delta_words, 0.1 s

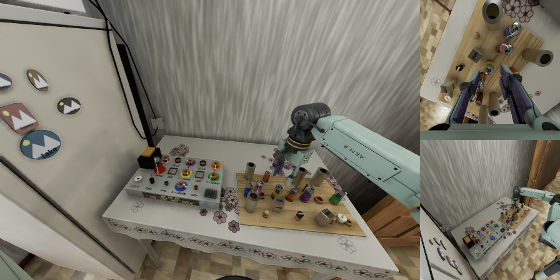R 273 414 353, -1 100 0, -42 0 91, 41. Base. Head 24 35. Camera 567, 0 58 82, 100 0 0

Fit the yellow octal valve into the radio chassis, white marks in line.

R right 10 down 22 near 2 ccw 2 B500500500
